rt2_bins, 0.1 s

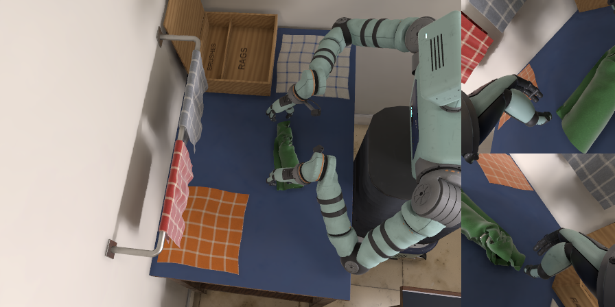R 483 -89 71, 0 -1 -100, 98 22 -1, 32, tips 13 17 105, 18 62 105, 4 62 105. L 463 139 77, 6 -1 -100, -100 -6 -6, 32, tips 12 -17 104, 17 -61 105, 3 -62 105. Base. Camera 453 574 1364, 13 -37 -92, -99 -12 -9

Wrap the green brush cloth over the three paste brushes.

0 129 128 127 128 128 130 153 128 128 128 128 128 128 128 128 128 127 124 127 129 131 137 154 128 128 128 128 128 128 128 128 128 128 128 128
